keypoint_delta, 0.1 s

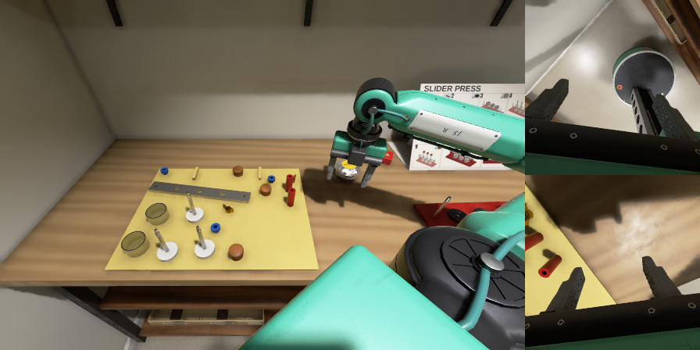R 220 384 420, 0 100 1, 94 1 -34, 75. L -461 200 -59, 0 100 -1, 80 1 61, 110. Base. Head -37 42. Camera 528, 0 66 75, 100 0 0

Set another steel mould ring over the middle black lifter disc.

R446499499497500494501500507 L500500500500500499500500499 B500500500 E501500
